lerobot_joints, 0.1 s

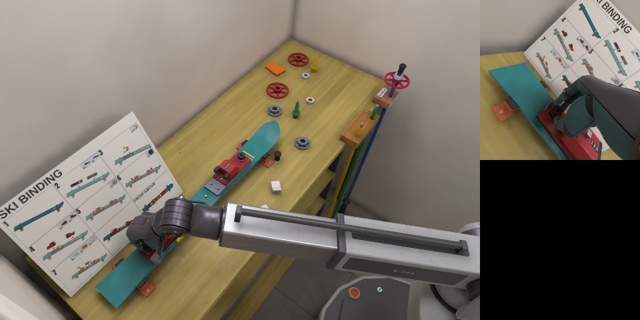R joints -14 96 226 -10 -61 17, 840 187 77, 0 0 -100, 100 -1 0, 13, tips 8 33 121, 24 61 122, 6 60 122, -8 29 70, -17 30 60. Torso joints 550. Base. Camera 456 515 1019, 21 -58 -79, -94 -35 0
{"j1.pos": -14.1, "j2.pos": 96.3, "j3.pos": 225.8, "j4.pos": -9.8, "j5.pos": -60.7, "j6.pos": 16.5, "grip.pos": 13, "thumb_x.pos": 8.0, "thumb_y.pos": 32.8, "thumb_z.pos": 120.6, "index_x.pos": 23.9, "index_y.pos": 60.8, "index_z.pos": 122.2, "middle_x.pos": 5.5, "middle_y.pos": 59.9, "middle_z.pos": 121.9, "ring_x.pos": -8.0, "ring_y.pos": 29.1, "ring_z.pos": 69.5, "little_x.pos": -16.6, "little_y.pos": 30.2, "little_z.pos": 60.1, "t1.pos": 550.0, "forward.pos": 0.0, "left.pos": 0.0, "turn_left.pos": 0.0}

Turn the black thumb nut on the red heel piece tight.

{"j1.pos": -16.7, "j2.pos": 96.3, "j3.pos": 236.1, "j4.pos": -21.5, "j5.pos": -66.0, "j6.pos": 37.5, "grip.pos": 0, "thumb_x.pos": 22.0, "thumb_y.pos": 63.8, "thumb_z.pos": 104.6, "index_x.pos": 20.9, "index_y.pos": 44.8, "index_z.pos": 117.2, "middle_x.pos": 5.2, "middle_y.pos": 45.7, "middle_z.pos": 114.5, "ring_x.pos": -8.0, "ring_y.pos": 28.1, "ring_z.pos": 65.5, "little_x.pos": -16.2, "little_y.pos": 29.9, "little_z.pos": 58.7, "t1.pos": 550.0, "forward.pos": 0.1, "left.pos": 0.1, "turn_left.pos": 0.0}
